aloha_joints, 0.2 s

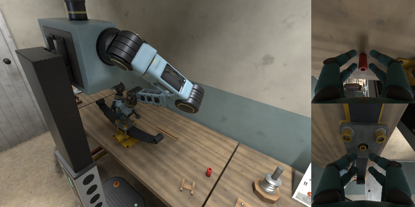R joints 44 39 -105 123 -147 46 93, 210 20 172, -3 52 -85, -100 -6 0, 25, tips 19 -21 131, 19 20 131, -19 20 131, -19 -20 131. L joints 7 34 -45 87 -137 81 -46, 282 207 41, -30 -5 -95, 17 -99 0, 28, tips 19 22 131, 19 -22 131, -19 -22 131, -19 22 131. Torso joints 931. Base. Camera -245 -627 740, 64 56 -52, 66 -75 2
[0.115, 0.592, -0.794, 1.517, -2.390, 1.416, -0.812, 0.25, 0.019, 0.022, 0.131, 0.019, -0.022, 0.131, -0.019, -0.022, 0.131, -0.019, 0.022, 0.131, 0.774, 0.679, -1.830, 2.142, -2.559, 0.808, 1.617, 0.22, 0.019, -0.021, 0.131, 0.019, 0.020, 0.131, -0.019, 0.020, 0.131, -0.019, -0.020, 0.131, 0.931, 0.000, 0.000, 0.000]

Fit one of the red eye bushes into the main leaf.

[0.064, 0.546, -0.706, 1.515, -2.447, 1.452, -0.850, 0.17, 0.019, 0.018, 0.131, 0.019, -0.018, 0.131, -0.019, -0.018, 0.131, -0.019, 0.018, 0.131, 0.798, 0.789, -1.794, 2.212, -2.543, 0.836, 1.657, 0.31, 0.019, -0.026, 0.131, 0.019, 0.026, 0.131, -0.019, 0.026, 0.131, -0.019, -0.026, 0.131, 0.930, 0.000, 0.000, 0.000]
